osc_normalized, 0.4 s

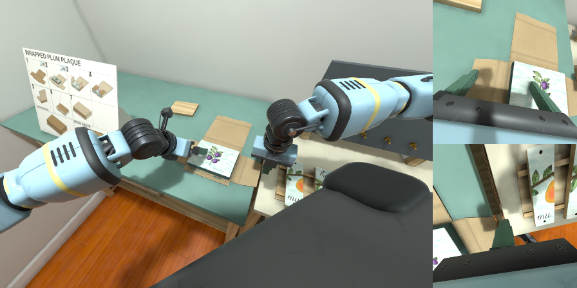R 360 -296 851, -3 -3 -100, -74 -67 4, 0. L 544 -100 871, 34 -54 -77, -76 -64 11, 110. Base. Head -26 49. Camera 192 -34 1281, 59 -29 -75, -44 -90 0

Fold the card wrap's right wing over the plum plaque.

[0.054, 0.042, 0.001, 0.000, 0.000, 0.000, 1.00, 0.000, -0.002, -0.028, 0.000, 0.000, 0.000, -1.00, -0.001, -0.002, 0.000, 0.000, 0.000]
